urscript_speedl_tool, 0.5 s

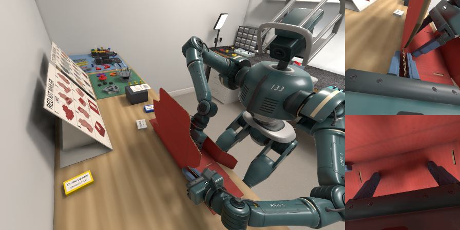R 65 517 460, -42 88 -24, -49 0 87, 110. L 81 494 343, -47 34 82, 87 0 50, 13. Base. Camera 535, 3 59 81, 100 -5 0

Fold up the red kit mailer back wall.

speedl(in_tool([0.001, 0.002, -0.010, 0.00, 0.00, 0.00]), a=5) # right
rq_move(0) # right
speedl(in_tool([-0.002, 0.001, 0.005, -0.01, -0.01, -0.02]), a=5) # left
rq_move(255) # left
set_base([0.000, 0.000, 0.000])
